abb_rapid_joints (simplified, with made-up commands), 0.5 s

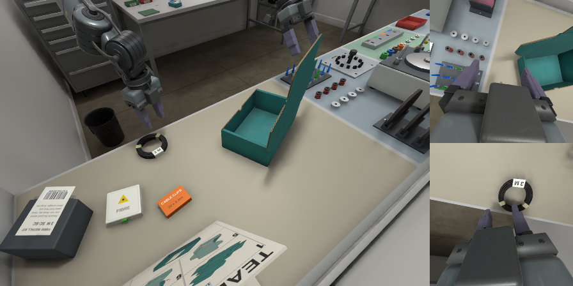R joints -46 19 0 113 -28 -61 15, 130 -282 92, 2 1 -100, 40 -92 0, 45. L joints -22 49 -64 125 61 -43 23, 236 228 204, 62 5 -78, 8 -100 0, 94. Torso joints 684. Camera 634 -366 496, -57 33 -75, 55 83 -5
T_ROB_R: MoveAbsJ [-46.3,18.6,-0.1,112.7,-27.6,-60.8,15.1], v10, fine, tool0;
T_ROB_R: g_MoveTo 45.4;
T_ROB_L: MoveAbsJ [-22.3,48.8,-63.8,125.1,61.1,-43.3,23.0], v10, fine, tool0;
T_ROB_L: g_MoveTo 93.7;
Set_torso [684.0];

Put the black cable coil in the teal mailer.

T_ROB_R: MoveAbsJ [-44.1,19.5,-2.9,108.7,-24.1,-60.3,13.7], v40, fine, tool0;
T_ROB_L: MoveAbsJ [-21.9,51.2,-63.3,125.5,59.0,-42.7,25.1], v30, fine, tool0;
